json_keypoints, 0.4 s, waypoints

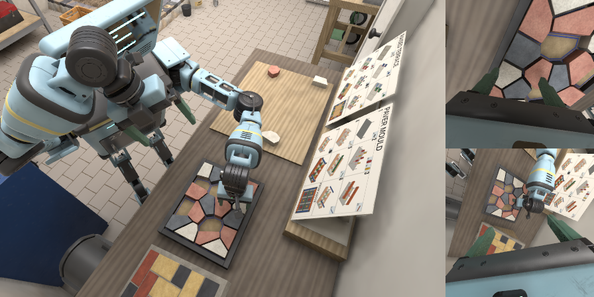R 471 12 495, 19 31 -93, 39 85 36, 110. L 581 128 86, 1 -1 -100, -74 -67 0, 83. Base. Camera 819 -101 927, -44 34 -83, 62 78 -1
{"right": {"points": [447.9, -24.9, 606.8, 446.1, -42.7, 471.5, 496.3, 67.5, 518.8]}, "left": {"points": [580.2, 128.8, 205.9, 543.3, 93.2, 85.8, 619.6, 162.6, 86.0]}, "base": [0.0, 0.0, 0.000]}

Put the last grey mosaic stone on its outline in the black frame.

{"right": {"points": [447.7, -25.4, 607.1, 445.8, -43.3, 471.8, 496.1, 66.9, 519.0]}, "left": {"points": [491.4, 241.3, 205.6, 473.3, 192.3, 85.9, 509.2, 289.0, 85.3]}, "base": [0.0, -0.1, 0.000]}
